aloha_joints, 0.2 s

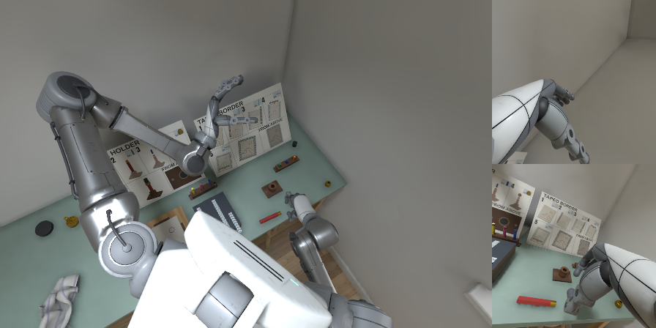R joints -8 21 -37 133 7 -61 23, 436 -81 132, 13 30 -94, 89 38 25, 15, tips 16 29 122, 18 73 123, 7 46 80, -11 44 71. L joints 93 68 -125 133 -53 -88 -148, 558 121 552, 56 -82 15, -71 -56 -42, 104, tips 9 10 133, 25 -112 135, 6 -113 135, -11 -113 131. Torso joints 822. Base. Camera 57 -23 1139, 46 13 -88, 28 -96 0
[1.626, 1.190, -2.187, 2.316, -0.925, -1.536, -2.586, 1.00, 0.009, 0.010, 0.133, 0.025, -0.112, 0.135, 0.006, -0.113, 0.135, -0.011, -0.113, 0.131, -0.141, 0.363, -0.639, 2.322, 0.116, -1.064, 0.405, 0.14, 0.016, 0.029, 0.122, 0.018, 0.073, 0.123, 0.007, 0.046, 0.080, -0.011, 0.044, 0.071, 0.822, 0.000, 0.000, 0.000]

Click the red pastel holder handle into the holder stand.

[1.621, 1.189, -2.191, 2.318, -0.924, -1.533, -2.588, 1.00, 0.009, 0.010, 0.133, 0.025, -0.112, 0.135, 0.006, -0.113, 0.135, -0.011, -0.113, 0.131, -0.133, 0.373, -0.635, 2.313, 0.143, -1.059, 0.405, 0.14, 0.016, 0.028, 0.122, 0.017, 0.072, 0.124, 0.007, 0.047, 0.080, -0.011, 0.044, 0.071, 0.822, 0.000, 0.000, 0.000]
